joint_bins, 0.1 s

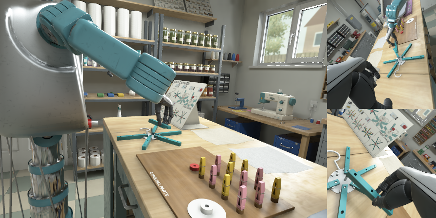R joints 42 58 -60 127 32 -73 62, 415 -219 103, -4 4 -100, 100 7 -3, 11, tips 15 35 126, 21 62 127, 3 60 128. L joints 69 60 -53 127 88 -73 3, 382 172 276, 0 0 -100, -49 87 0, 36, tips 15 -12 112, 15 -82 113, 6 -44 74. Torso joints 433. Base. Camera -95 -855 316, 62 76 -19, 78 -62 5

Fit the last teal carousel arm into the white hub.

131 111 124 123 125 120 126 0 128 128 128 128 128 128 128 128 128 128 128 128 128 128 128 128 95 128 128 128 128 128 128 128 128 128 128 128 128 128
